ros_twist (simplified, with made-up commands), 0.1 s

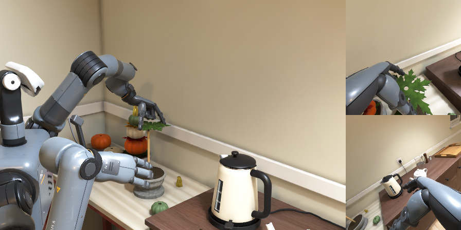R 360 -202 403, 12 84 -53, 97 -20 -10, 96, tips 17 -13 122, 29 106 123, 6 107 125, -18 107 121. L 475 440 300, 21 -36 -91, -85 -52 1, 66, tips 16 10 123, 28 -100 125, 6 -45 64, -14 -43 56. Base. Camera 355 -1151 833, 12 95 -29, 99 -13 1

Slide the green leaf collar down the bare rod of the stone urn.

right_twist: {linear: {x: 0.000, y: 0.000, z: 0.000}, angular: {x: 0.00, y: 0.00, z: 0.00}}
right_gripper: {position: 0.096}
right_thumb: {thumb_x: 0.000, thumb_y: 0.000, thumb_z: 0.000}
right_index: {index_x: 0.000, index_y: 0.000, index_z: 0.000}
right_middle: {middle_x: 0.000, middle_y: 0.000, middle_z: 0.000}
right_ring: {ring_x: 0.000, ring_y: 0.000, ring_z: 0.000}
left_twist: {linear: {x: 0.005, y: -0.006, z: -0.017}, angular: {x: 0.00, y: 0.00, z: 0.00}}
left_gripper: {position: 0.051}
left_thumb: {thumb_x: 0.000, thumb_y: 0.000, thumb_z: 0.000}
left_index: {index_x: 0.000, index_y: 0.000, index_z: 0.000}
left_middle: {middle_x: 0.000, middle_y: 0.000, middle_z: 0.000}
left_ring: {ring_x: 0.000, ring_y: 0.000, ring_z: 0.000}
cmd_vel: {linear: {x: 0.000, y: 0.000}, angular: {z: 0.00}}
